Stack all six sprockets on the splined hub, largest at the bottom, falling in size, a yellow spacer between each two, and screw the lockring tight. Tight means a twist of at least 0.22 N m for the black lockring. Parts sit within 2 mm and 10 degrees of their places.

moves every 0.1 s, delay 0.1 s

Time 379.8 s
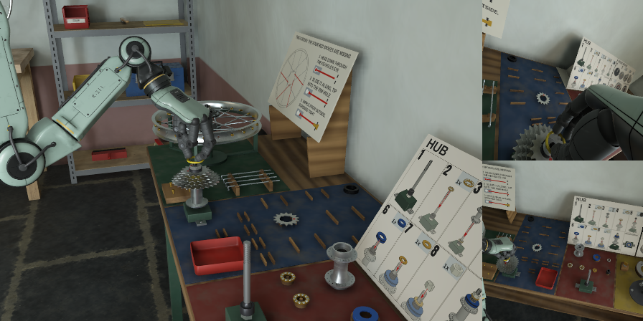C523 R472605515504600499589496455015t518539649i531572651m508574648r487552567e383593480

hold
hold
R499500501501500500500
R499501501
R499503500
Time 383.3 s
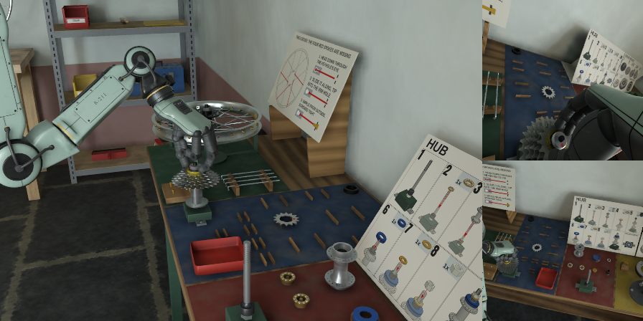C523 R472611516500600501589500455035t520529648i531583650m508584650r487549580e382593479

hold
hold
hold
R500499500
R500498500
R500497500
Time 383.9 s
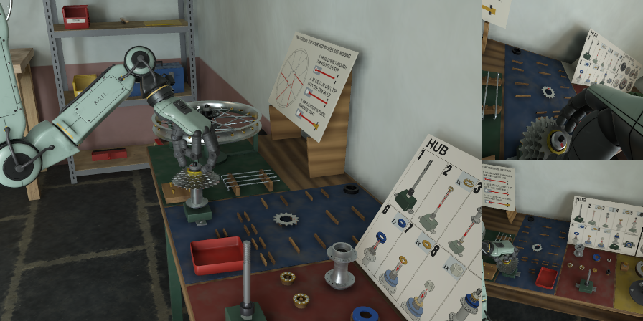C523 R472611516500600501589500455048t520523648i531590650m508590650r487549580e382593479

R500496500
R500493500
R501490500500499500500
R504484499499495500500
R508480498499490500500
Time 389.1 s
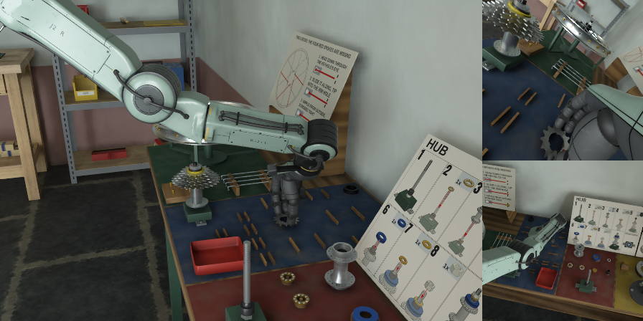C523 R527640505500600501474499597040t519528649i531584650m508589650r487549580e458559477

Rt501506499i499496499m500497499r500500498
R499501500t501510498i499494499m500495499r500500496
Rt501511498i499493498
Rr500500496
R500500500r500500497
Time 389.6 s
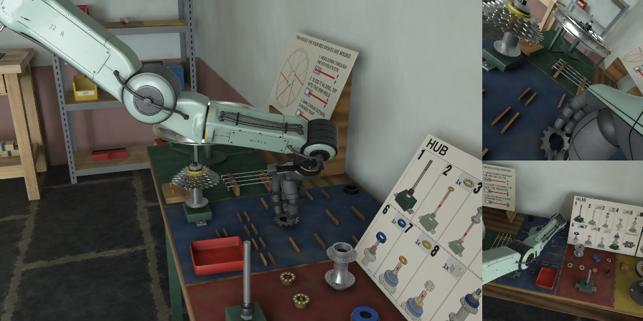C523 R527640505500600501474499597039t519528649i531584650m508588650r487549576e457559477

Rr500500497
Rr500501497
R500499500
Rr500501497
hold
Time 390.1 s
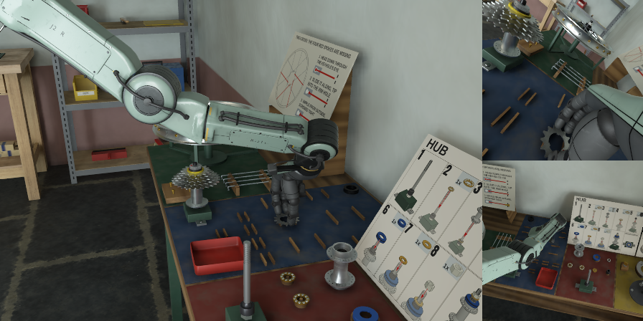C523 R527640505500600501474499597039t519528649i531583650m508588650r487550572e458559477

R500499500r500501497
hold
R500499500
R499498500r500501499
R499496500
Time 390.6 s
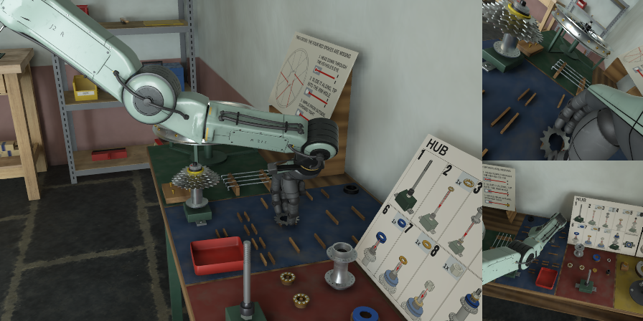C523 R527639505500600501474499597039t519528649i531583650m508588650r487551568e457559477

R500493500
R500490500
R500487500
R500487500
R500492500
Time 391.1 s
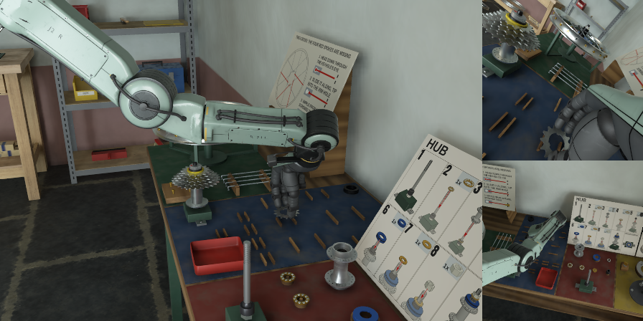C523 R527634505500600501474499597039t519528649i531583650m508588650r487551568e455561477

hold
hold
R500499500
R500495500e500495500
R500488500e500488500
R500481500e500482500
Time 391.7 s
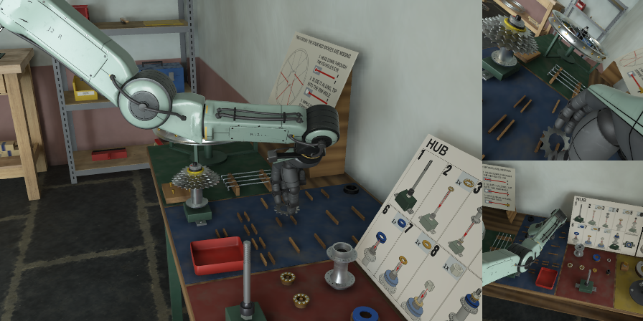C523 R527632505500600501474499597039t519528649i531583650m508588650r487551568e455561477

R500475500e499481500
R500476500e499481500
R500480500e500481500
R500482500e500480500
R500481500e500480500
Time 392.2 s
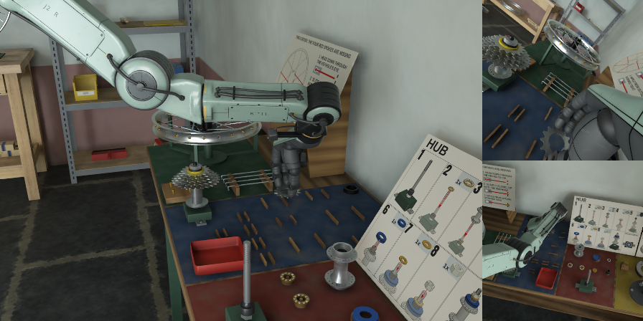C523 R527620505500600501474499597039t519528649i531583650m508588650r487551568e455551477

R500479500e500480500
R500479500e500480500
R500482500e500480500
R500489500e501480500
R500496500e501488500
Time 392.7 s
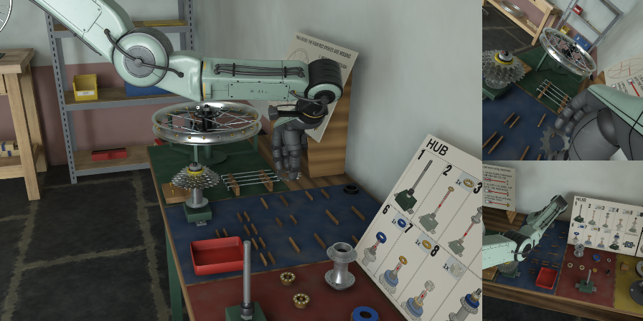C523 R527610505500600501474499597039t519528649i531583650m508588650r487551568e455540477

hold
hold
hold
hold
R497496500500504500500
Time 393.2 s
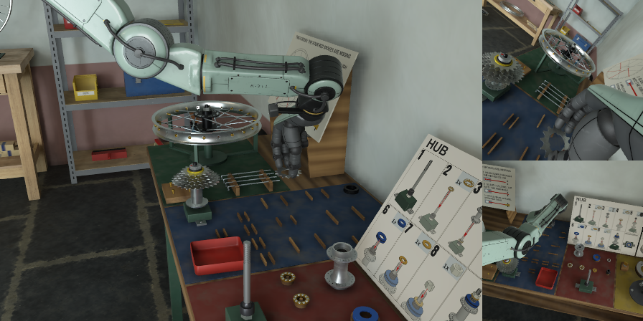C523 R527609505500600501474499597039t519528649i531583650m508588650r487551568e455537477

R493492501500509500500
R490492501500514500500
R488494502500517500500
R486495503500521500500
R484495503500523501500
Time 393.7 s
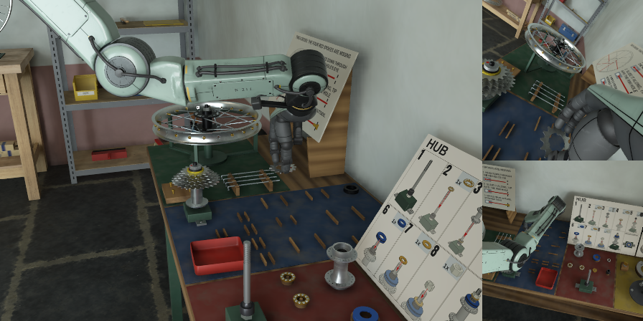C523 R523606505500600501493499600039t519528649i531583650m508588650r487551568e444547477

R482496503500524501500
R483496503500525500500
R483497503500525500500
R483497504500525500500
R483497503500525500500
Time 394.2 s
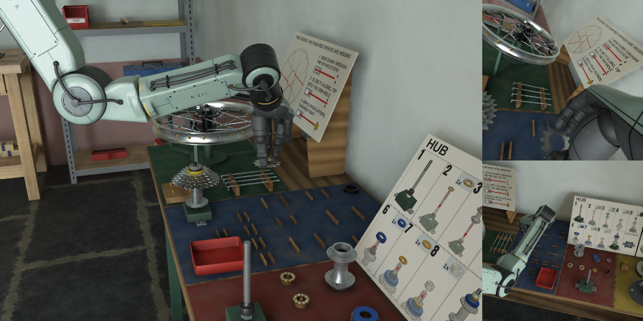C523 R514603507500600501539499592039t519528649i531583650m508588650r487551568e422560477

R483497503501525500500
R482498503501525500500
R482498503500525501500
R483498504500525501500
R484499504500525500500
